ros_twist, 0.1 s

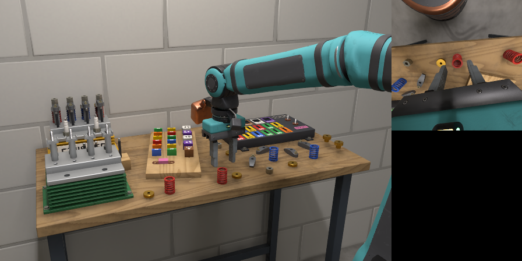R 496 58 71, 0 0 -100, 0 100 0, 48. Base. Camera -335 613 531, 82 -46 -35, -49 -87 0

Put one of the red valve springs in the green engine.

twist: {linear: {x: 0.004, y: 0.000, z: -0.045}, angular: {x: 0.00, y: 0.00, z: 0.00}}
gripper: {position: 0.048}
cmd_vel: {linear: {x: 0.000, y: 0.000}, angular: {z: 0.00}}
